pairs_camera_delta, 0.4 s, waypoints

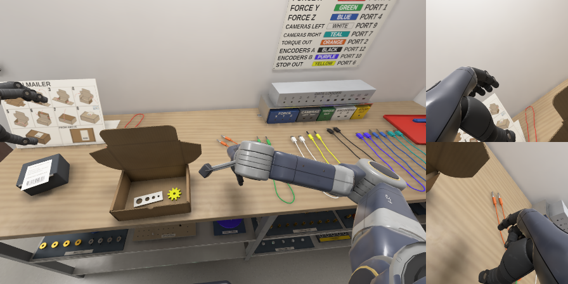R 79 93 561, 16 65 74, -17 -72 67, 54, tips 15 1 125, 15 96 125, 6 44 74, -10 40 66, -21 39 60. L -395 -50 372, 6 10 99, -7 99 -10, 80, tips 15 1 124, 21 -94 126, 4 -94 125, -13 -94 122, -27 -94 107. Base. Head -5 44. Camera 1470, 0 -72 -70

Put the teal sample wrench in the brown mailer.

R: position x=+99 y=-25 z=+29 rotation rx=+5.1 ry=+9.5 rz=+19.0 grip=-23 thumb thumb_x=+0 thumb_y=+13 thumb_z=+0 index index_x=+0 index_y=-15 index_z=+0 middle middle_x=+0 middle_y=+0 middle_z=+0 ring ring_x=+0 ring_y=+0 ring_z=+0 little little_x=+0 little_y=+0 little_z=+1 | L: position x=+2 y=+0 z=-1 rotation rx=+0.0 ry=-0.1 rz=+0.1 grip=+1 thumb thumb_x=+0 thumb_y=+0 thumb_z=+0 index index_x=+0 index_y=+0 index_z=+0 middle middle_x=+0 middle_y=+0 middle_z=+0 ring ring_x=+0 ring_y=+0 ring_z=+0 little little_x=+0 little_y=-2 little_z=+0 | base forward=+0 left=+0 turn_left=+0.0 | head pan=-0.1 tilt=+0.0
